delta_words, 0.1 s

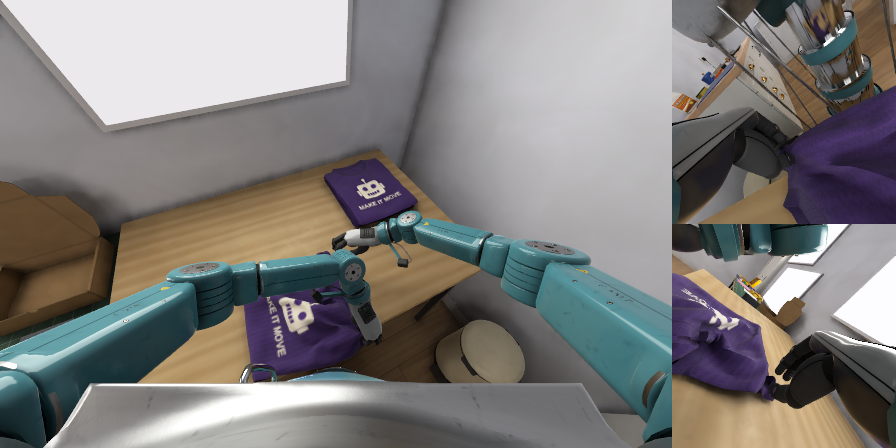R 23 607 357, -43 90 3, -90 -43 6, 15, tips 16 34 123, 21 63 125, 4 65 125. L 72 651 140, 0 100 0, -58 0 82, 0, tips 15 -43 122, 22 -57 125, 4 -56 124. Base. Head 0 52. Camera 689, 0 79 62, 100 0 0

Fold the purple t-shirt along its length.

R left 8 down 5 away 20 cw 4 tipright 5 close 9t501509497i500493498m500496498 L right 0t506467481i497524487m501511495 B500500500
